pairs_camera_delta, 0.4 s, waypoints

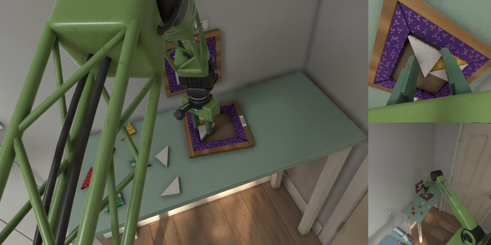R 63 22 960, 12 67 74, -79 -39 48, 40. Base. Camera 759, -12 -67 -74

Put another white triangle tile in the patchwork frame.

position x=+1 y=+4 z=+3 rotation rx=-3.2 ry=+3.8 rz=-2.9 grip=-39 | base forward=+0 left=+0 turn_left=+0.0
